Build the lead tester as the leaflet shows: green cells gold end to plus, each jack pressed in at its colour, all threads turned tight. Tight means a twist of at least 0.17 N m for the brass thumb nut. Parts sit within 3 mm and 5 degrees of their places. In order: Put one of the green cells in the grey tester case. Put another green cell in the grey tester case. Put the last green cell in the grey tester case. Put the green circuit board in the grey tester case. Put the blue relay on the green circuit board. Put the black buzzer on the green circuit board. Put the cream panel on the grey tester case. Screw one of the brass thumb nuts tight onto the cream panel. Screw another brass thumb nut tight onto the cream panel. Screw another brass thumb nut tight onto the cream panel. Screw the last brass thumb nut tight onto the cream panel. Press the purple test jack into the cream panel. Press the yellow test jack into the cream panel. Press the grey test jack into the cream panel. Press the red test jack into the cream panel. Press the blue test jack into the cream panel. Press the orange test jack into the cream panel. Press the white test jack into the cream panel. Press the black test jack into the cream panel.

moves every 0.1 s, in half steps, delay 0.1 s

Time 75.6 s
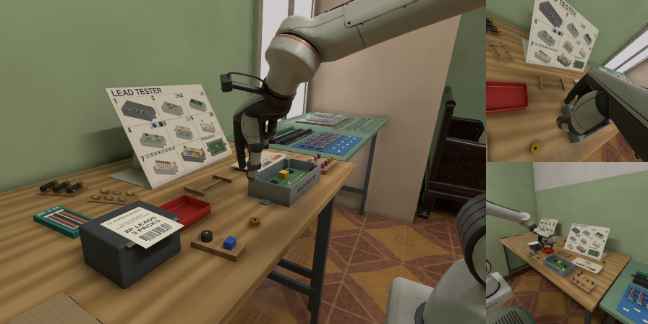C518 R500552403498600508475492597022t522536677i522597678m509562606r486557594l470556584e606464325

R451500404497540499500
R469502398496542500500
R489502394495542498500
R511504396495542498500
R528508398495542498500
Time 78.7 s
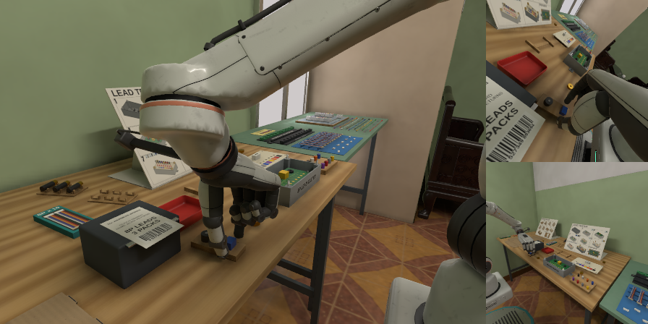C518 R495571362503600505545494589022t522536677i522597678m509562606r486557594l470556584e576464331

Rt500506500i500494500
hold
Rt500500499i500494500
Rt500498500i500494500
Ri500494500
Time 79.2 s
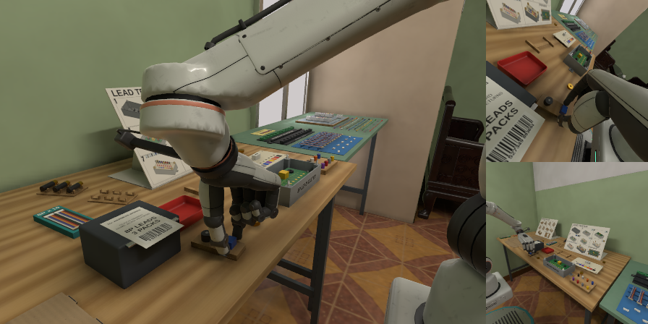C518 R495571362503600505545494589014t522540676i522589679m509562606r486557594l470556584e576464331

Ri501494500
Ri501494500
Ri501493500
Rt500505499i500496498m500500499
Rt500509498i500494497m500500496r500500497l500500498
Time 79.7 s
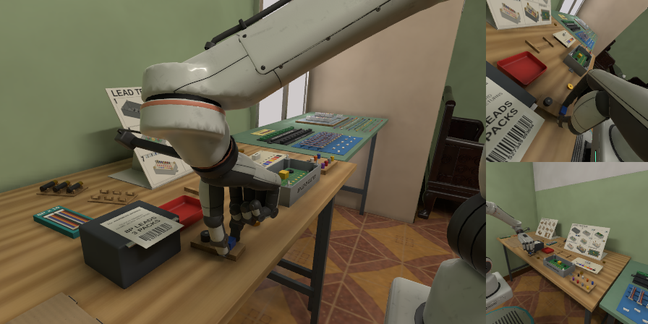C518 R495571362503600505545494589011t521539677i523582679m509562606r486557594l470556584e577464331

Rt501512497i501491496m500499495r500500496l501501496
Rm500500495r500500496
Rm500500495r500500496l501501496
Rm500500496r500500496l501501497
Rm500500496r500501496l501501497
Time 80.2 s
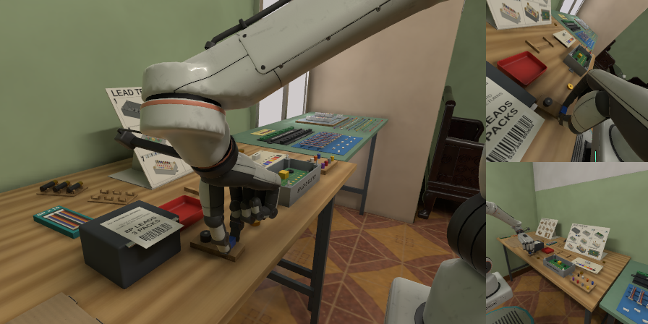C518 R495571362503600505545494589007t521544676i523582678m509562598r486557587l470557579e577464331

Rm500500496r500501496l500501497
R500498500t501510498i502487496m500500496r499501496l500501497
R500484500t502521494i504477491m500500496r499501497
R501464502t503531489i506468486m500501496r499501498l500501498
R507440508501502502500t503532489r500502498l500501498
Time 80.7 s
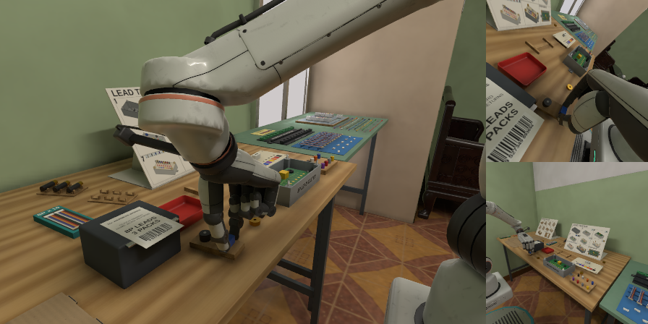C518 R495567362503600505545494589007t522543676i523581678m509563592r486558582l469559575e578464331

R510422517500504500500t503534488i506468485m500501497r500502498
R517420539500504500500r500502498
R526432563500504500500l500500499
R536458585500504500500
R540482597500504500500
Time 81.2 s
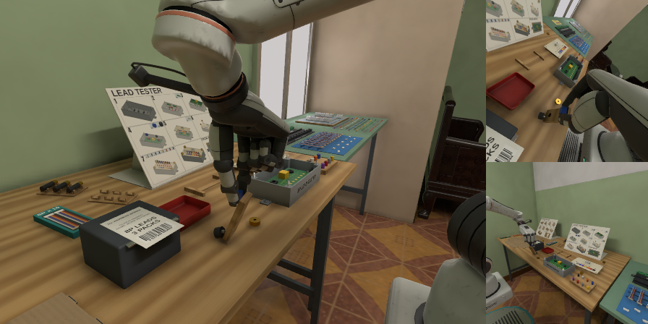C518 R500550375502600504548495588007t520544676i524580678m509564589r486561580l469559572e588463332

R543494602502504499500
R543498602503504498500
R543500602503506498500
R542502600
R542500600504504500500
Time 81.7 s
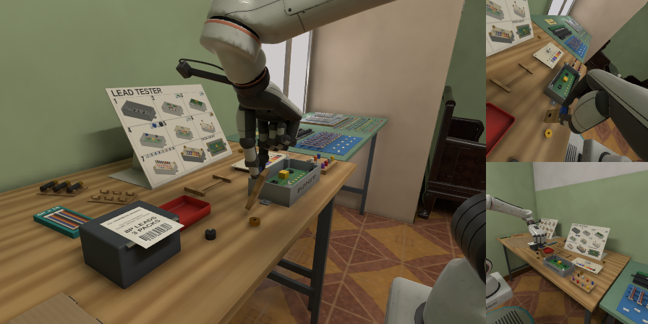C518 R511549403503600503551496586006t519544676i524580678m509564589r486561580l469559572e591463332

R542500600504504500500
R541508599504504500500
R538520593504504500500
R529538569504504500500
R517550543
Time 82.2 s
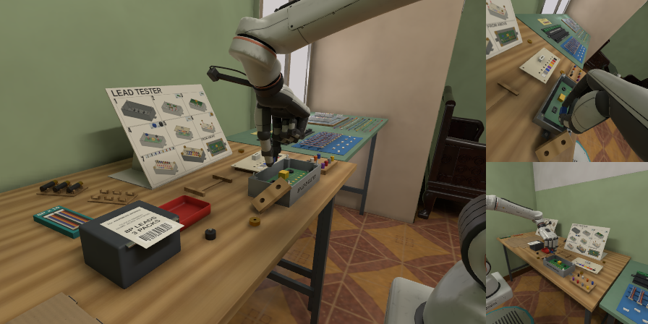C518 R521554427503600503554496584006t519545676i524580677m509564589r486561580l469559572e586463335

R509548520503502498500
R504536507502502499500
R500520500
hold
hold
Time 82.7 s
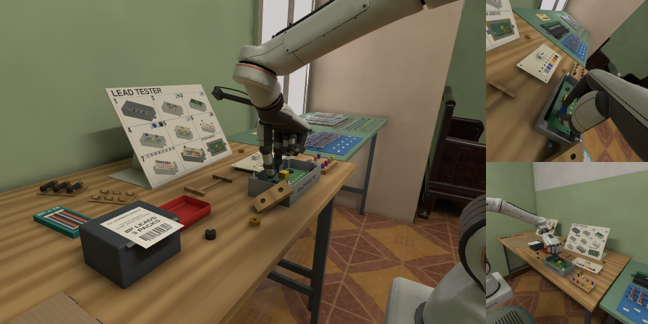C518 R522562430504600504555495583006t519545676i524580677m509564589r486561580l469559572e583463337

hold
hold
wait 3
R499504498501512497500
R497506495500520496500
R499508498500514496500
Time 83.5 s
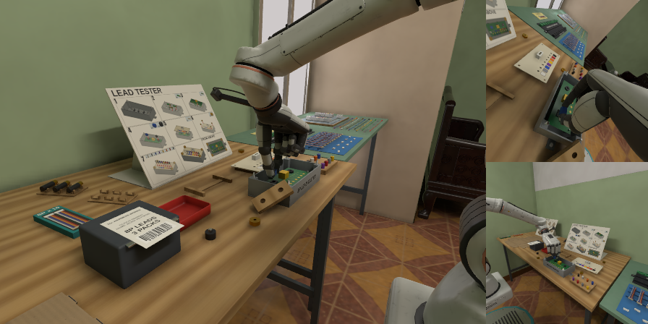C518 R522562429505600504561493579006t519545676i524580677m509564589r486561580l469559572e580464339

R503506501
R504504503
R503502501
hold
hold
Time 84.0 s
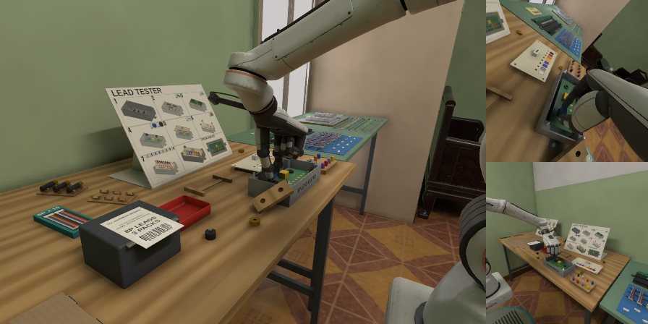C518 R522564430507600504563493578006t519545676i524580677m509564589r486561580l469559572e579464340

hold
R503502501
R504504500
R504504500
R503504501
hold
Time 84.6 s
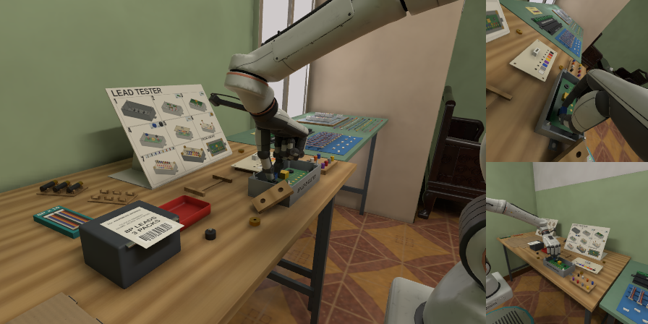C518 R523565430507600504563493578006t518545676i524580677m509564589r486561580l469559572e579464341

R502500499
hold
hold
R503502501
hold
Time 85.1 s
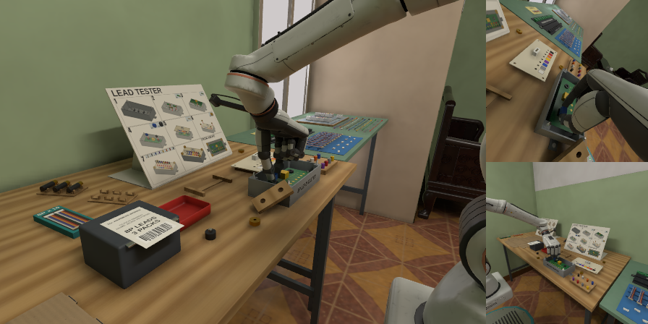C518 R523565430507600504563493578006t518545676i524580677m509564589r486561580l469559572e579464341

R503502501
hold
hold
R502506499
R502508499
R502508499
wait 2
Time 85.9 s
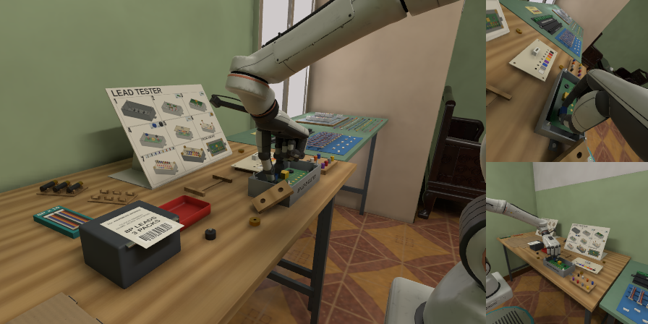C518 R523565430506600504563493578005t518545676i524580677m509564589r486561580l469559572e579464341

R502510499t507537485i506464482
R502514499t508541483i507461480
R501518497t508542483i507460479r499501499
R503520496
R503524498t508542482
R503526498
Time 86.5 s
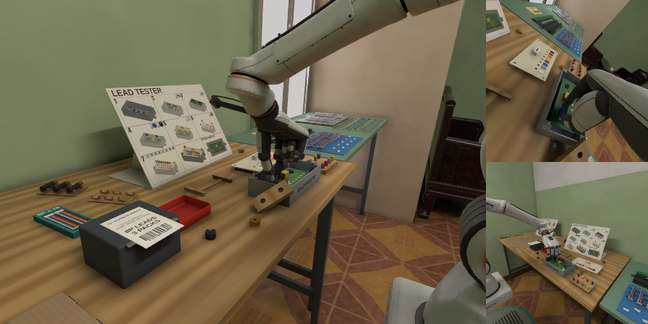C518 R523566430506600505562493578005t518545676i523580677m510564589r485561579l468559572e579464341

hold
R503526498
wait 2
R503518498
R503510498
R502502499
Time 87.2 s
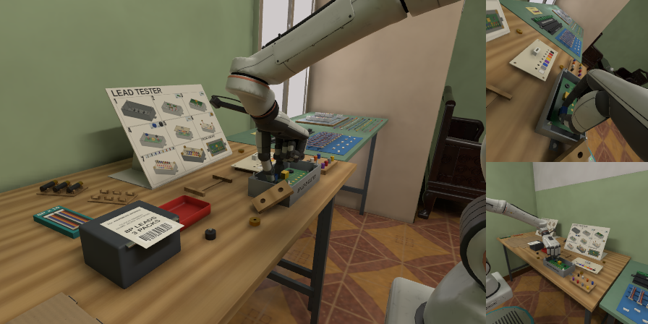C518 R523566430506600504563493578005t518545675i523580677m510564589r485561579l468559572e579464341

R502496499
R500488500
R500484500
R500488500
hold
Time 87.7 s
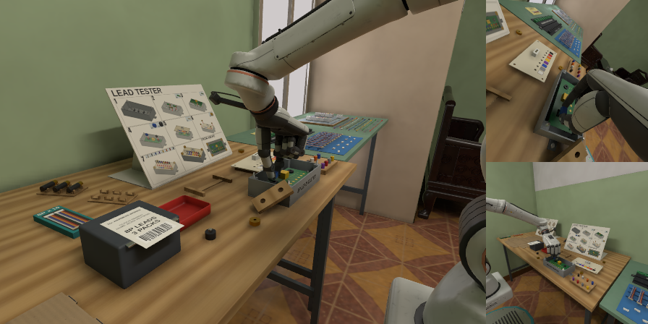C518 R523563430507600504563493578005t518545675i523580677m510564589r485561579l468559572e580464340

hold
hold
Rt508539484i507462481
Rt507537485i506464482
Rt507536486i506465483
Rt507535487i506466484
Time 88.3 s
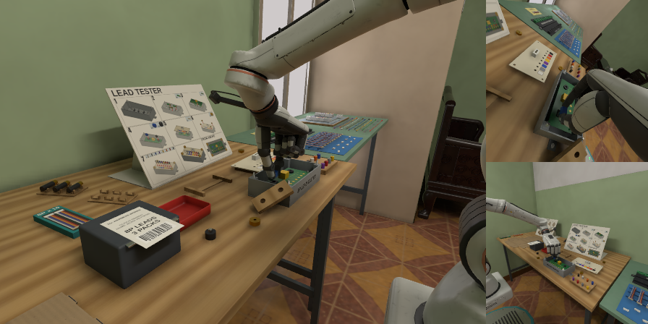C518 R523563430507600504563493578005t518545675i524580677m510564589r485561579l468559572e580464340

Rt506534487i505467484
Rt506533488i505467485
Ri506468485
R499498498500502500500
R496500497498504501500t506532488
